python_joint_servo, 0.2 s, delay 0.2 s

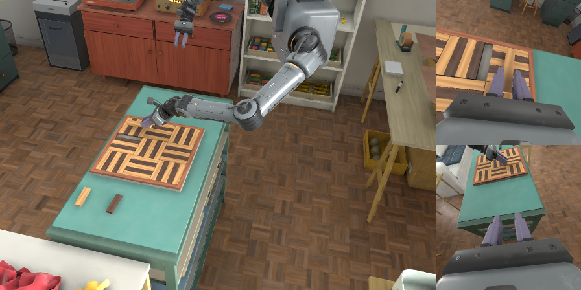R joints 52 80 -62 94 -46 38 -137, 499 -368 217, 30 76 -57, 93 -36 0, 29. L joints 56 32 -77 77 -20 -25 -98, 693 96 82, 69 -35 -63, -40 -91 7, 22. Torso joints 467. Base. Camera 611 1545 1234, -13 -73 -67, -99 14 4
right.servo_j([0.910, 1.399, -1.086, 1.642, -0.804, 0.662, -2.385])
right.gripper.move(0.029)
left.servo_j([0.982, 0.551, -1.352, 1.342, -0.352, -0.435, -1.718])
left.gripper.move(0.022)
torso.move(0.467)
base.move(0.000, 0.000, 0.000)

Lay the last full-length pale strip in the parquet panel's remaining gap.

right.servo_j([0.911, 1.399, -1.086, 1.642, -0.805, 0.662, -2.385])
left.servo_j([0.989, 0.571, -1.329, 1.223, -0.379, -0.327, -1.711])
left.gripper.move(0.016)
